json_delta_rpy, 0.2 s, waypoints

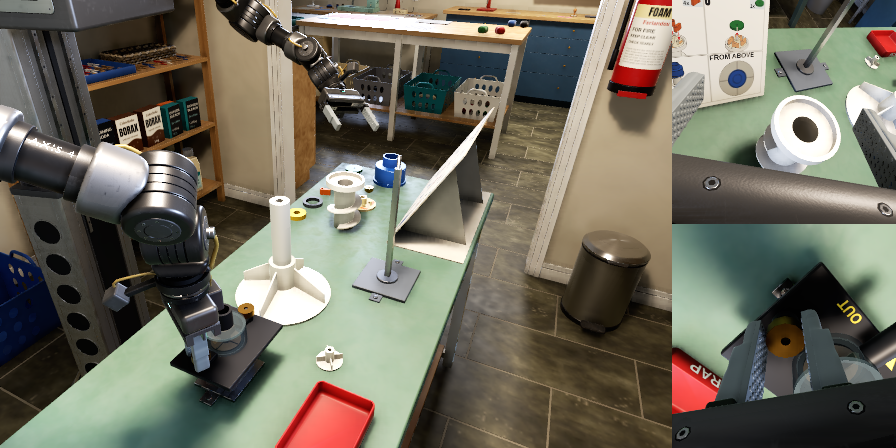R 390 -443 845, 0 0 -100, -68 73 0, 26. L 549 246 985, 53 -74 -41, -76 -63 17, 110. Base. Camera 649 -891 1356, -11 86 -51, 99 14 2

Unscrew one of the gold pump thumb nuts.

{"right": {"position": {"x": 1.9, "y": -0.8, "z": -0.1}, "rotation": {"roll": 0.0, "pitch": 0.0, "yaw": 29.5}, "grip": 0.14}, "left": {"position": {"x": 0.5, "y": 0.0, "z": -0.3}}, "base": {"forward": 0.1, "left": 0.0, "turn_left": 0.0}}
